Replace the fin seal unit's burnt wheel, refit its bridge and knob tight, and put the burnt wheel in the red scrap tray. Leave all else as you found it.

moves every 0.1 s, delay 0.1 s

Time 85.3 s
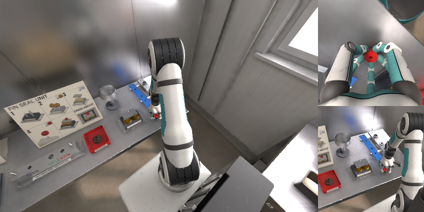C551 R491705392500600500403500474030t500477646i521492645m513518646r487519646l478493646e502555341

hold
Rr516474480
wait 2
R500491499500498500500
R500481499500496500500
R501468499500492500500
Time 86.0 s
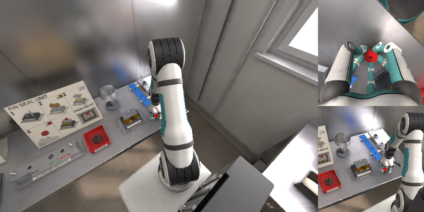C551 R491703392500600500404500473030t500477646i521492645m513518645r487519646l478493646e503554340

R501459499500488500500i475511483m484478483r515474480
R500453499500485500500
R496452499500483500500
R484458499500483500500
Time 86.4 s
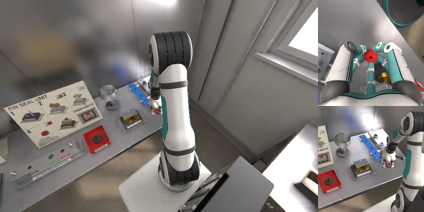C551 R491687392500600500409500458030t500477646i521492645m513518645r487519646l478493646e505545329

R471468498499483500500
R460482497499483500500
R453493496500483500500
R451499495500483500500
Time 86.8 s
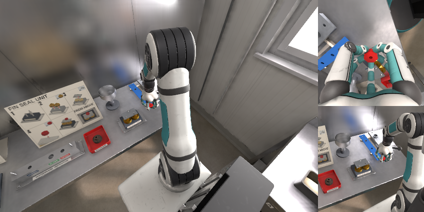C551 R480673392500600500423500436030t500477645i521492645m513518645r486519646l478493646e502541321

R451500495500483501500
R451499496500483501500
R452499496500484501500
R458501497500486501500
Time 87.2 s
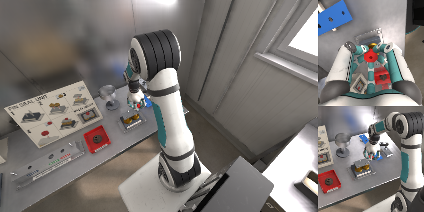C551 R458673390501600500442501418030t500477645i521492645m513518645r486519646l478493646e494543322

R466503497500488501500
R479507498500491500500i475511483m485477483r515473480
R492509499500494500500
R499506499500497501500
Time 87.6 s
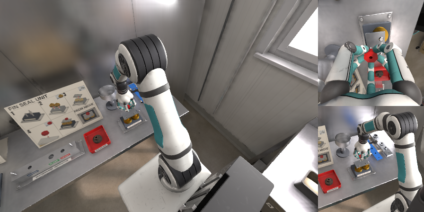C551 R444674389501600500457501410030t500477645i521492645m513518645r486519646l478493646e487547324

R501501500
R501499500500500501500
hold
R501500500
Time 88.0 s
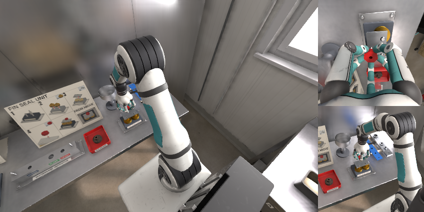C551 R442677388500600500461500408030t500477646i521492645m513518645r486519646l478493646e486547325

R502503500
R502506499
R502508499
R502508499
